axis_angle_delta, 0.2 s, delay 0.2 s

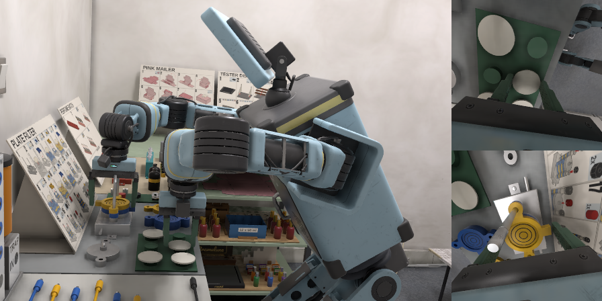R 564 -17 70, 1 0 -100, 100 -1 1, 100. L 386 144 29, 0 0 -100, -100 0 0, 55. Base. Camera 467 1206 484, -16 -97 -20, -99 14 9

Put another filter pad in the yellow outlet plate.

right position: 0.0 0.1 0.3; rotation: 0.40 0.87 -0.29 0.1; gripper: 10.1
left position: 0.0 0.0 0.0; rotation: -0.02 -0.93 0.37 0.1; gripper: 5.2
base: 0.0 0.0 0.0
